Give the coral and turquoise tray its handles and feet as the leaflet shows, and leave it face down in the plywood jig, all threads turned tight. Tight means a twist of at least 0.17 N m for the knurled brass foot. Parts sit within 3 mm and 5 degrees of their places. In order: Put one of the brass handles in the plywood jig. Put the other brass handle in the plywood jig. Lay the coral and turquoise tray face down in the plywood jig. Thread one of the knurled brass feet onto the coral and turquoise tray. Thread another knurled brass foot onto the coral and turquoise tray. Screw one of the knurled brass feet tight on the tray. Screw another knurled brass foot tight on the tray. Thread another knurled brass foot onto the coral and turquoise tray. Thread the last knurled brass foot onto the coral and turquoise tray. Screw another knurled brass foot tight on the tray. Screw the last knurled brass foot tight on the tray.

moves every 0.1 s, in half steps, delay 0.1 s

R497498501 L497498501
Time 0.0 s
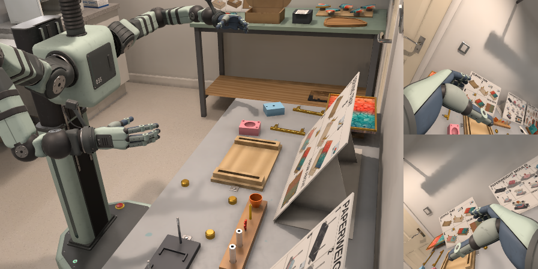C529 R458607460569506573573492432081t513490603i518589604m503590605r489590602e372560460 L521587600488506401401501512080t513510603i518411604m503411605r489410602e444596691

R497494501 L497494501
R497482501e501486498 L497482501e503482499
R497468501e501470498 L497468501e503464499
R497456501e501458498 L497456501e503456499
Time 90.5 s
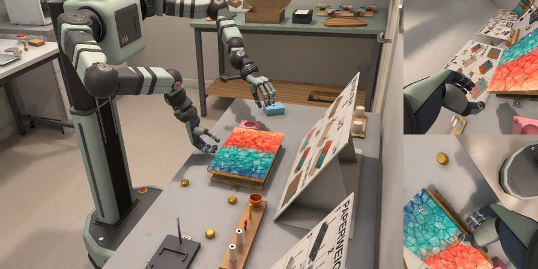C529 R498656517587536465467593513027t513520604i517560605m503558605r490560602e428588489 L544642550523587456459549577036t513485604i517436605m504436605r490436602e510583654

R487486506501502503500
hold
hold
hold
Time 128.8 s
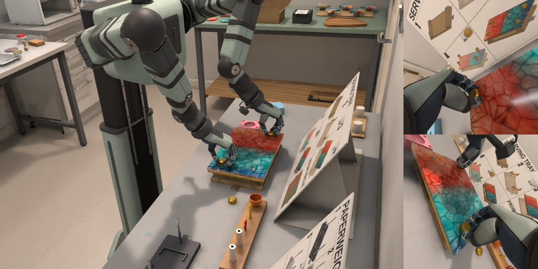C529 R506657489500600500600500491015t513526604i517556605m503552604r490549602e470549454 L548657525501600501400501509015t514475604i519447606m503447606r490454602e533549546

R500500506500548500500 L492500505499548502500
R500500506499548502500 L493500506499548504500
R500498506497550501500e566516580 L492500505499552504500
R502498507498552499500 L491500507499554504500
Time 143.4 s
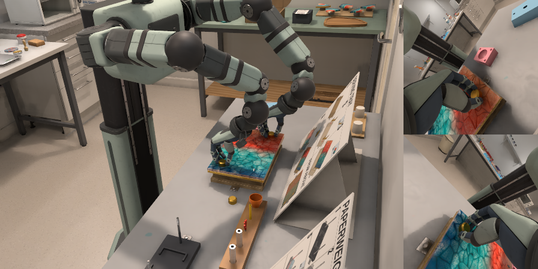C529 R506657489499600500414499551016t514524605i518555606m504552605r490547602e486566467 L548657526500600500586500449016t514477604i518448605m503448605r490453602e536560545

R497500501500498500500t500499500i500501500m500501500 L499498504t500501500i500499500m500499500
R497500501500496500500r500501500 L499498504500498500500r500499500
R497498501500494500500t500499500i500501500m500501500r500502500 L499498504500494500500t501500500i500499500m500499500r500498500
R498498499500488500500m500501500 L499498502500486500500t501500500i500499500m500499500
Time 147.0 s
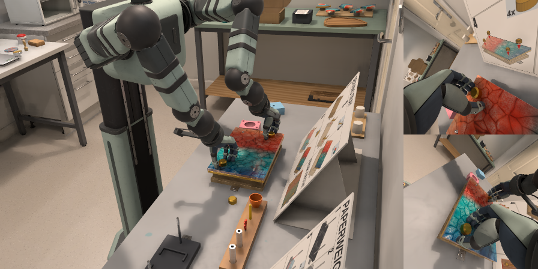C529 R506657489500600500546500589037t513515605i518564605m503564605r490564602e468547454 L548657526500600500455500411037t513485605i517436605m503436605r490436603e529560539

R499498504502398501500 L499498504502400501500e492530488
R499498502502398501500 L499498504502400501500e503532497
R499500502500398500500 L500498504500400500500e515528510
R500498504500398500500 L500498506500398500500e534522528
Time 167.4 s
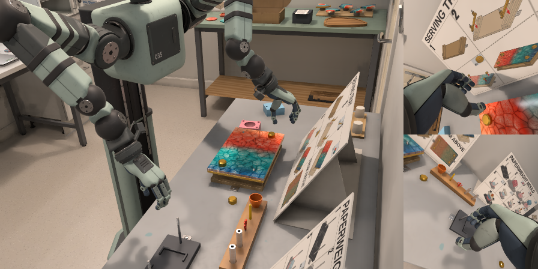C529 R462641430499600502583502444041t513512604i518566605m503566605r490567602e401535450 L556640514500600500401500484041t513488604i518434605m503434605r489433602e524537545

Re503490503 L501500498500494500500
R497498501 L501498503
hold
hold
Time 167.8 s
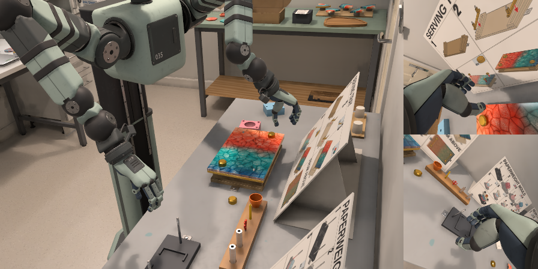C529 R461640428500600500583500444041t513512604i518566605m503566605r490567602e401534450 L556640513500600500402500481041t513488604i518434605m503434605r489433602e523538544

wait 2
R500498504 L502500505
hold
R500498504 L500500504
hold
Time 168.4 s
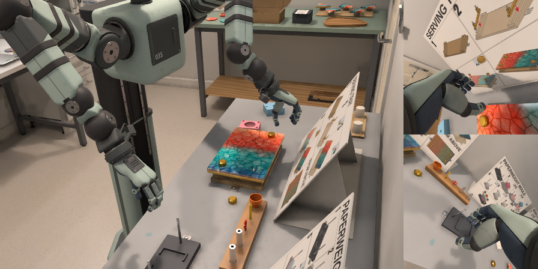C529 R461640428500600500583500444041t513512604i518566605m503566605r490567602e401534450 L557640513500600500402500481041t513488604i518434605m503434605r489433602e524538544

hold
hold
B500496501
B499490503
B498482506
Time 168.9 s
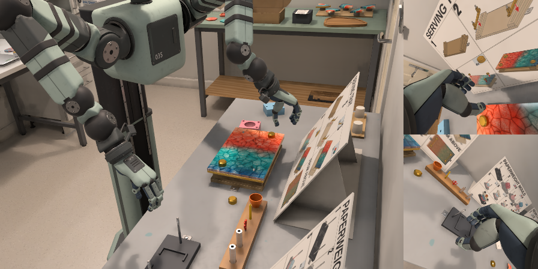C529 R461640428500600500583500445041t513512604i518566605m503566605r490567602e400534449 L556640513500600500402500481041t513488604i518434605m503434605r489433602e523538543

L496498499 B497474509
B497466511
B496460512
B496455514
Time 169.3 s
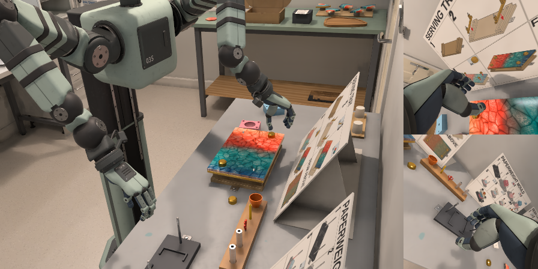C529 R456640417500600500585500447041t513512604i518566605m503566605r490567602e395534437 L548640505500600500402500478041t513488604i518434605m503434605r489433602e514538535

B496450516
B495446517
B495444518
B495442518
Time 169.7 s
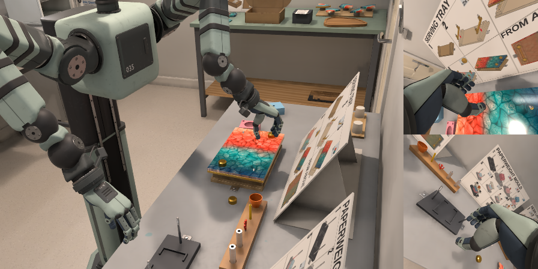C529 R449640400500600500588500452041t513512604i518566605m503566605r490567602e387534416 L537640493500600500404500473041t513488604i518434605m503434605r489433602e501538520

B495441519
B495442519
B495445518
B495448516
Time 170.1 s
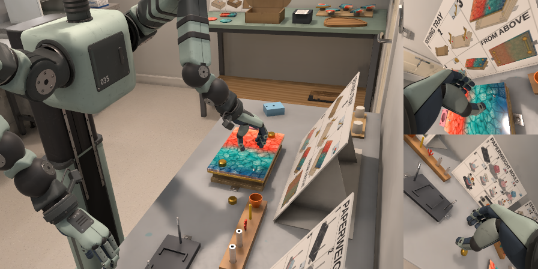C529 R442641380500600500590500457041t513512604i518566605m503566605r490567602e380534393 L524640478500600500405500467041t513488604i518434605m503434605r489433602e488538504

B496451515
B496456514
B496462512
B497468510
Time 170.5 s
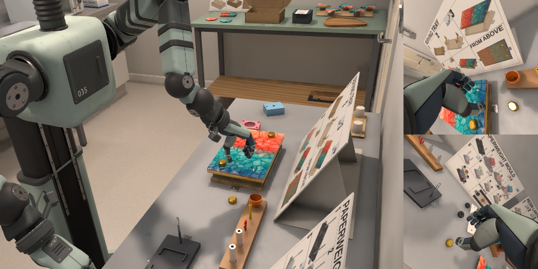C529 R437641365500600500592500461041t513512604i518566605m503566605r490567602e375534376 L516640466500600500407500463041t513488604i518434605m503434605r489433602e478538491

B498475508
B499483506
B499492503
hold
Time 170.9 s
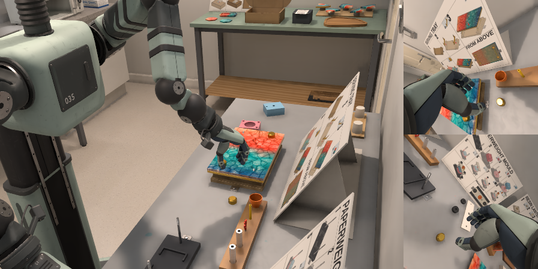C529 R436641359500600500593500462041t513512604i518566605m503566605r490567602e373533368 L513640461500600500408500462041t513488604i518434605m503434605r489433602e474538486

hold
hold
hold
hold
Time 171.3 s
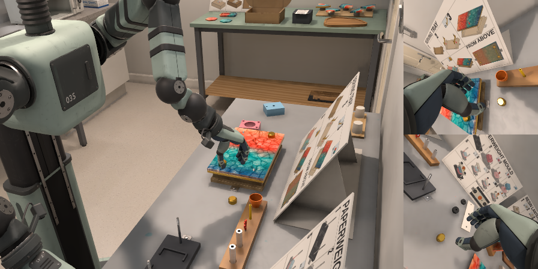C529 R436640360500600500593500462041t513512604i518566605m503566605r490567602e373534368 L513640462500600500408500462041t513488604i518434605m503434605r489433602e474538486

hold
hold
hold
R496538505e527526480 L497540501e523542496
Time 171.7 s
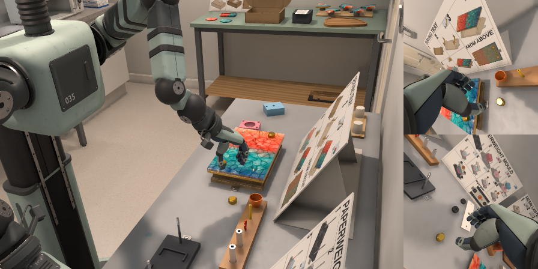C529 R436640359500600500593500462041t513512604i518566605m503566605r490567602e373534368 L513640462500600500408500462041t513488604i518434605m503434605r489433602e474538485

R494580504e550556463 L497580497e540582491
R497594503e551572462 L500594496e538594491
R497586501e523580466 L500588496498500499500e531590497
R496574505 L497574501e520580497
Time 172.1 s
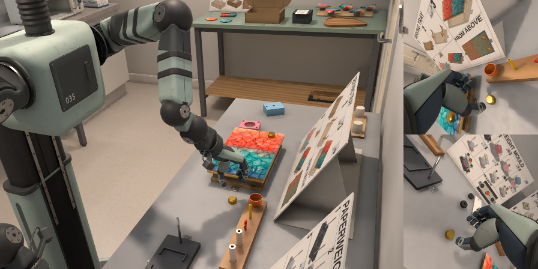C529 R436659359500600500593500462041t513512604i518566605m503566605r490567602e382548361 L513659460500600500408500462041t513488604i518434605m503434605r489433602e482556484

R495560507 L493560506
R496542505 L496544505
R497528503 L497530501e501534496
R499516502 L499520502e505524504
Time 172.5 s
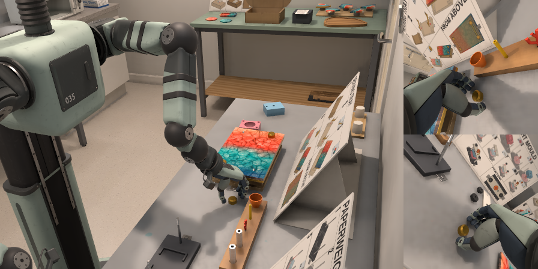C529 R435670360500600500593500462041t513512604i518566605m503566605r490567602e379560358 L512669461500600500408500462041t513488604i518434605m503434605r489433602e483567483

R499508502 L500512504e508522507
R499504502 L499508504
Ri500501500
Li500498501m500499501
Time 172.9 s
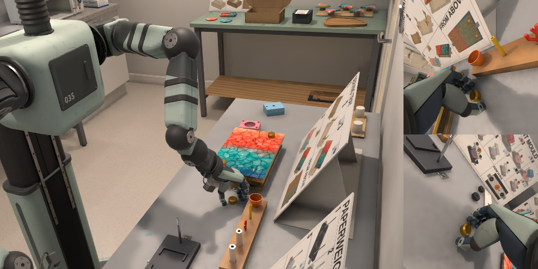C529 R435671360501600500593499462041t513512604i517565605m503566605r490567602e378562358 L513670461501600500408501462040t513488604i518436605m503435605r489433602e484569484

Ri500502500
Rt500502500i500499500m500499500r500498500 Lt500498501i500500501m500501501r500502500
R497500501t500505500i500496500m500495500r500495500 L496504505t500495500i500504500m500504500r500505500
R499498502 L495500507t500495500i500505500m500505500
Rt500505500i500496500r500495500 Lt500495500m500505500r500505500
Rt500504500i500496500m500496500r500495500 Lt500496500i500505500m500505500r500505500
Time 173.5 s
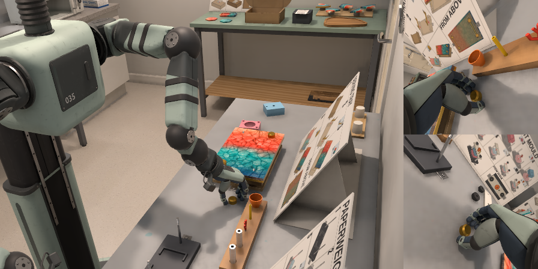C529 R436671359501600500593499462033t513516604i517562605m503561605r490562602e378562358 L513670461501600500408501462031t513483604i518439605m503440605r489438602e484568485

R494498504t500504500i500496500m500496500r500495500 Lt500496500i500505500m500505500r500505500
Rt500504500i500496500m500496500r500495500 L495500502t500496500i500505500m500505500r500505500
Rt500504500i500496500m500496500r500495500 Lt500496500i500505500m500505500r500505500
Rt500504500i500496500m500496500r500495500 Lt500496500i500506500m500505500r500505500
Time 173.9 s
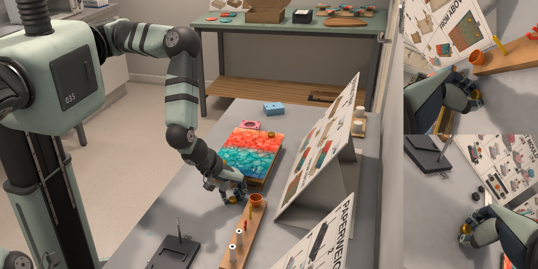C529 R435670360500600500593500462024t513521604i517558605m503557605r490556602e378561358 L512670461501600500408500462022t513479605i518443606m503445605r489444602e484568485

R499498502t500504500i500496500m500496500r500495500 Lt500496500i500506500m500505500r500505500
Rt500504500i500495500m500495500r500495500 Lt499501500i500506500m500500499r500505500
Rt500499500i500495500m500501500r500495500 Lt500496499i499503499m500502499r500505500
Rt500501500i500499500m500499500 Lt501487496i499507497m500503498
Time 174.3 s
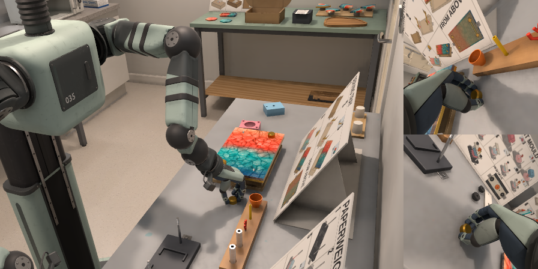C529 R435670360500600500593500462019t513522605i518554606m503554606r490550602e378561358 L512670461501600500408500462020t513480605i518447606m503447605r489450602e484568485

Rt500509498i500497499m500498499r500499500 Lt502478493i499510496m500506498
Rt501518495i500493497m500495498 Lt502477493i499512496m500506498
R499494502t501512497i500495499m500497499 L497498503t501483495i500509497r500501500
R499476502t501511497i500494498m500496499 L499484504
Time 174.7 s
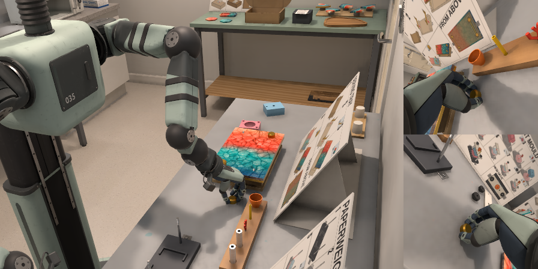C529 R435670360500600500593500462017t513525604i518554605m503554605r490549602e379561358 L512670461500600500408500462016t513475604i518447605m503447605r489452602e484568485

R501452503t501512496i499493498m500495498 L501470503t500487496
R502426505t501513496i499491497 L501460503i499508497
R507412509t501514496m501493498r500499500 L497458503500502500500
R528420523500502500500t501515496i500490497 L496450505500504500500
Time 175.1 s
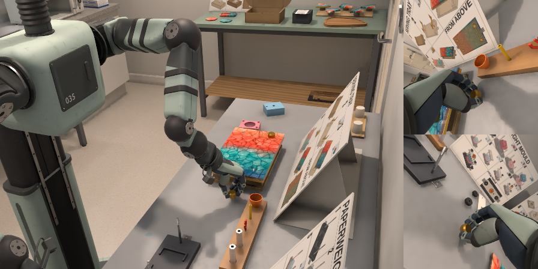C529 R436656360500600500593500462016t513525604i517554605m503554605r490549602e383545362 L512663461500600500407500462016t513476604i518447605m503447605r489453602e485561486

R552436539499504502500t501514496i500491497e539446526 L494444504500506500500
R566454553499504502500e558464522 L490446505500512500500
R569468560 L483452504500518500500
R567472566499502502500t501515495 L478462507500526500500
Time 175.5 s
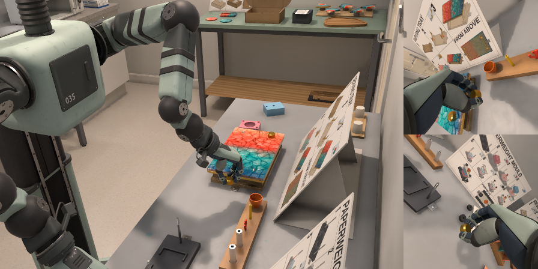C529 R449646370499600500592500460016t513525604i518553605m504554606r490548602e395535367 L510651462500600500404500471016t513476604i518447605m503447605r489453602e484551490

R563472571i499492498 L471470508499532502500
R558476578t502517495i499491497m500493497 L468474511499534502500
R555478581t502514496i499492498m500494497 L466476511500536500500
R552480582 L467478509500536500500
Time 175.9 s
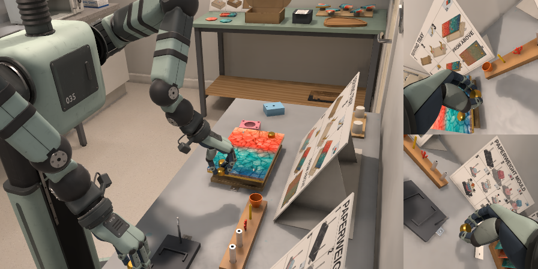C529 R462641387498600499591501460016t513525604i518554605m503554606r490548602e416528380 L503645463500600500400500496016t513476604i518447605m503447605r489453602e484543495

R547484584499500497500t501514496 L467478509500534500500
R544488587i499491497 L469478510498534499500
R541490590501498498500 L469478510497536501500
R536492593501496498500 L469476510499536502500
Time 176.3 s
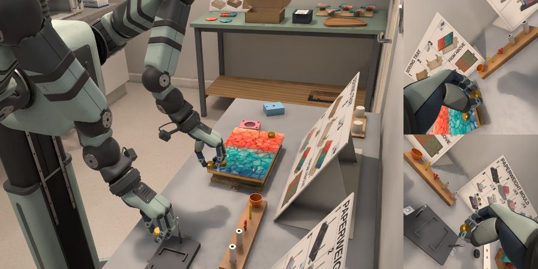C529 R472638405499600499592500461016t514525604i517554605m503553605r490548602e432525400 L496641465500600500403500523016t513476604i518447605m503447605r489453602e484537501

R530494586501496498500 L469476508500532500500e509484540
R516496553 L479486505500520500500e507494526
Rt500515495
R498500499
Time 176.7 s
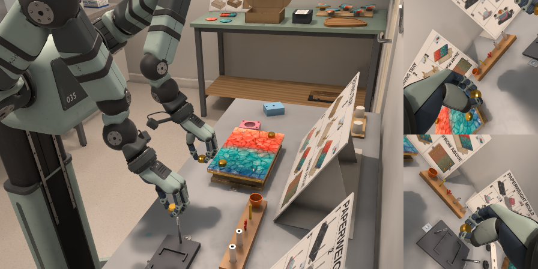C529 R477637418500600499593500462016t514524604i517554605m503553605r490548602e438524412 L492638466500600500408500538016t513476604i518447605m503447605r489453602e484534506

L499498497
B500501500
B503506504
B508517510
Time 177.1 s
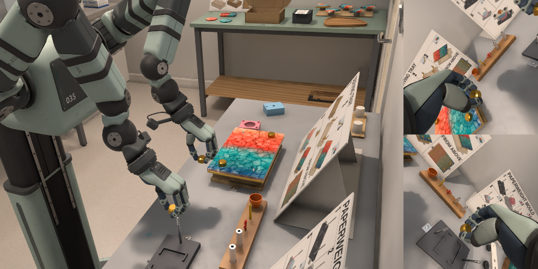C529 R477638418500600500593500463016t513525604i517554605m503553605r490548602e439524413 L493638466500600500407500538016t513476604i518447605m503447605r489453602e485534508

B514530517
B519540523
R507500511499500502500 B522548528
B524554531
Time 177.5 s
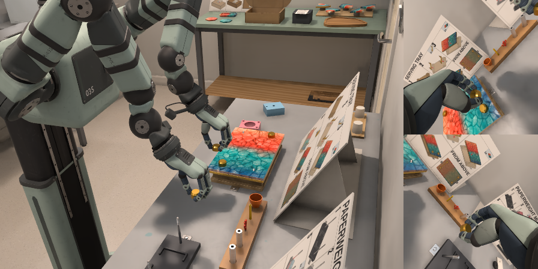C529 R495638437500600500595500469016t513525604i517554605m503553605r490548602e457525429 L508638486499600500405499531016t513476604i518447605m503447605r489453602e497534527

Lt499487496i499508498m501507497 B525556533
B524554532
B522550529
B520543525
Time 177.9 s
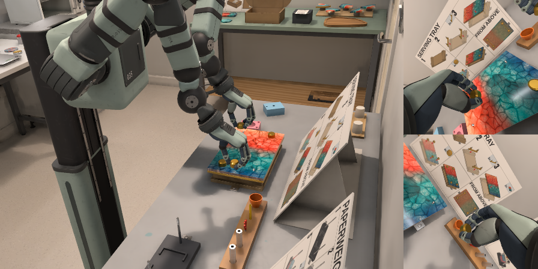C529 R518638466500600500598500478016t513525604i517554605m503553605r490548602e480524453 L526638516499600500402499522016t512476604i518447605m503447605r489453602e510534555

B516534520
R495498496 B511522514
L493496491501500498500 B505510506
L493496491
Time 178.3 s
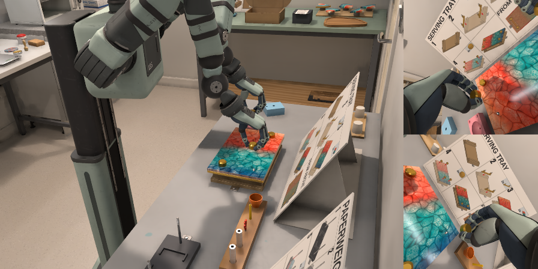C529 R528638480499600499598500482016t513525604i517554605m503553605r490548602e490524465 L533638531499600499402500518016t512476604i518447605m503447605r489453602e516534567

hold
L496498499
hold
hold
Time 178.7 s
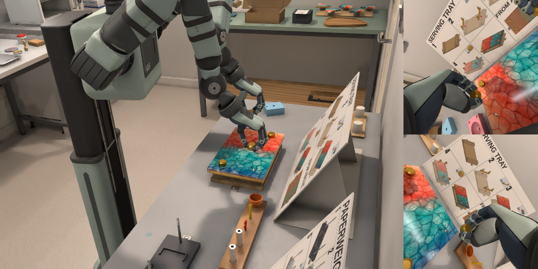C529 R527638478500600500598500482016t513525604i517554605m503553605r490548602e490524465 L532638529500600500402500518016t512476604i518447605m503447605r489453602e516534567

Rt500514496
hold
hold
hold
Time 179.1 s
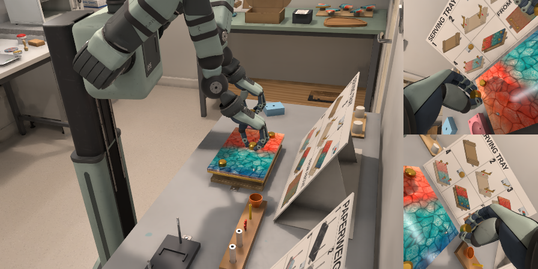C529 R527638479500600500598500482017t512524604i517554605m503553605r490548602e490524465 L532638530500600500402500518016t512476604i518447605m503447605r489453602e516534567

R497502501500470500500e493498478 L494502504500470500500
R499506502500438500500e489496455 L493506508502438501500
R499506497502426501500t501516495e488508425 L489506502503426499500t501485496m501508497
R500506496503424499500t501518494i500490497m501493498 L489506502503422499500t502483495i500509497
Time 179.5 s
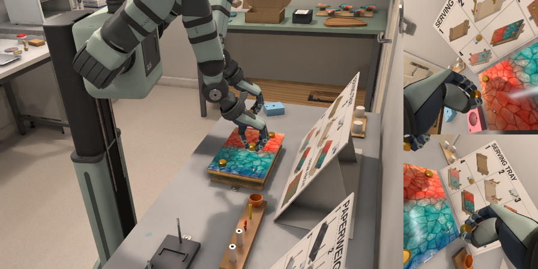C529 R527639479499600499598501518016t512524604i517553605m503554605r490548602e488524456 L531639531500600500402500481016t512476604i518447605m503447605r489453602e513535554

R500508500503420499500t501520493i500489496m501493497 L489506507501420498500t502481494i500510497m501509497
R500508504500412500500i500488496m501492497 L489508511501414498500t502480493i499511496m501509496e489520455
R500508506500406500500t502520493 L489508513502410501500e490520460
R500508504503406499500 L489508513502408501500
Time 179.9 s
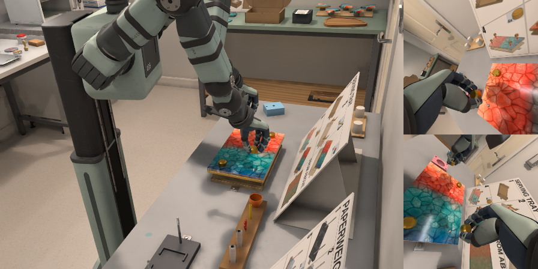C529 R527641479500600499567501574016t512525604i518553605m504554605r490548602e487531442 L529641532500600500433500426016t513476604i518448605m504447605r489453602e511540544

R499508502503406499500 L488508510502406501500e504528482
R499508502500404500500 L488508510502406501500e506528489
R499508504500404500500 L488508510500406500500e510524497
R498508506500406500500 L489508513500406500500e516524508
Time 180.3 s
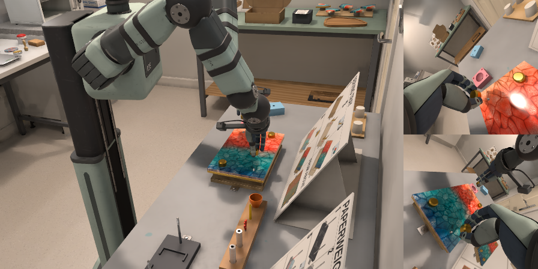C529 R528643479500600500501500600016t512525604i518553605m504554605r490548602e493537445 L527643534500600500499500400016t513476604i517448605m504447605r489453602e512545542

R498508506499406502500 L489508513502406501500e523526519
R499508504499406502500t504520493 L493508508502406501500e527530530
R497508503500406500500 L497508503500406500500e532532544
R497508503500406500500 L497508503500408500500t501484494i500509497e535528560
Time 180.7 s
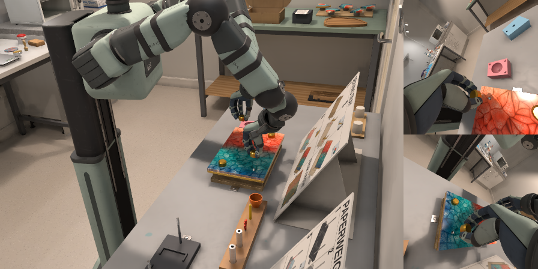C529 R528645479500600500435500576016t513525604i518553605m504554605r490548602e501545458 L526645535500600500565500424016t513476604i517448605m504447605r489453602e518551549

R497508503500408500500 L497508503500408500500t501486496i500508498m500508497e537530578
R497508503500410500500t501514496i499492498m500494498 L499508504502410501500e536542591
R497508503500418500500 L499506504502418501500t501486496i499507498m500507497e530548597
R499504502500448500500 L497504503500446500500
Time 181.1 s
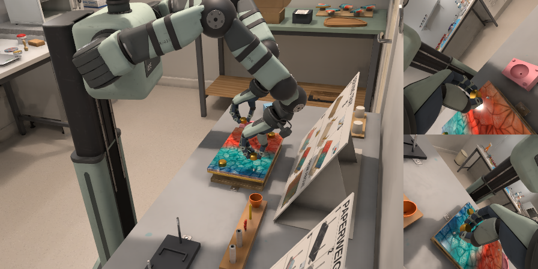C529 R528648480500600500402500519016t513525604i518554605m504554606r490548602e505550476 L526647535500600500598500481016t513477604i518448605m503447605r489453602e526559569

R497500501500478500500i499491497 L496500500500478500500
R495498496500494500500 L495498496500494500500
hold
hold
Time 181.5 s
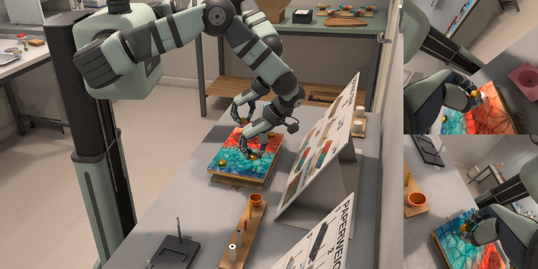C529 R528648480500600500400500508016t513524604i518553605m503553606r490548602e505551479 L526647535500600500600500492016t513476604i517448605m503447605r489453602e526561573

hold
hold
R498524499 L497524503
R500546496 L497546503
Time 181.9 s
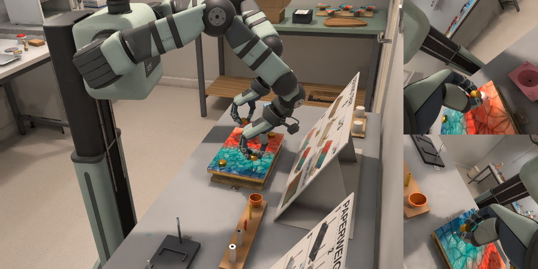C529 R528650480500600500400500509016t513524605i518553605m503553606r490548602e505553479 L526650536500600500600500491016t513476604i517448605m503447605r489453602e527562573

R501540496 L497540501
R501522498 L498522499
R496512500 L496514500
R496508500 L495508502
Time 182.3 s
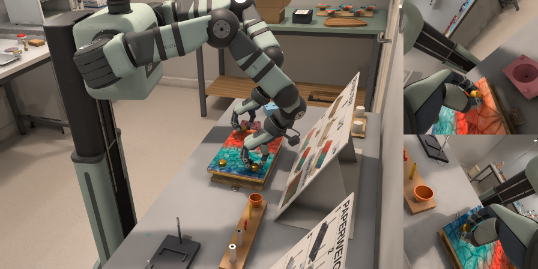C529 R528656479500600500400500509016t513524605i518553605m503553605r490548602e507558479 L526656536499600500600501491016t513476604i517448605m503447605r489453602e527567572

Lt500485496
Rt502517494i499491497m500494497 Lt500486496i500507498
Rt502519494i499490497m500493497 L498500499
Rt502521492i499489496
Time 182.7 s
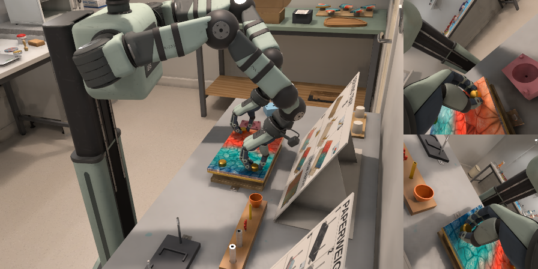C529 R528657479500600500400500509016t513524604i517553605m503553605r490548602e507558478 L526657536500600500600500491016t513476604i518448605m503447605r489453602e527567572

hold
R496496500
R495492502t501520493i500488496
R497492503t501516495i500489497
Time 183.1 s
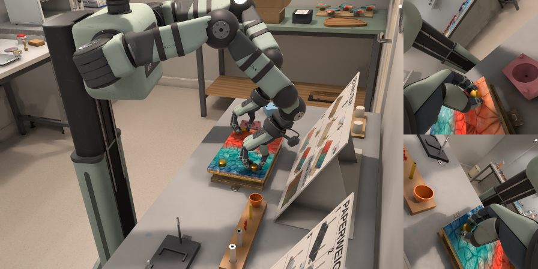C529 R528656479500600500400500509016t514525604i517554605m503553605r490548602e507558479 L526657536500600500600500491016t513476604i518447605m503447605r489453602e527567572

R499496504t500513496i500491497m501494497 Lt500484495i499508497m500508497
R499500502m501494498 Lt500486496i499507498m500507497
R497502501
R498504499
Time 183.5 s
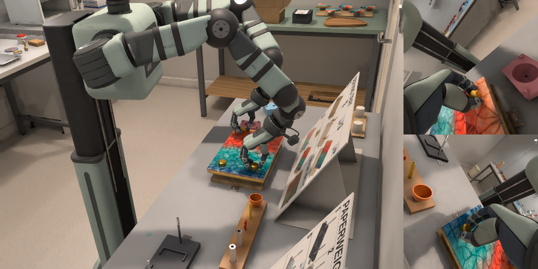C529 R528656480500600500400500509016t513524604i518553605m503553605r490548602e507558479 L526657536500600500600500491016t513476604i518447605m503447605r489453602e527567572

R498506499
hold
Rt501515495
Rt501517495i499490497m500493497
